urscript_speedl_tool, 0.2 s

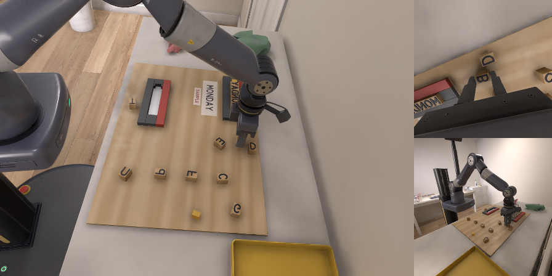R 158 611 479, 0 100 0, -13 0 -99, 35. Camera 647, 8 79 61, 99 -10 0

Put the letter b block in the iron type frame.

speedl(in_tool([-0.002, -0.003, 0.001, 0.00, -0.02, -0.01]), a=5)
rq_move(210)
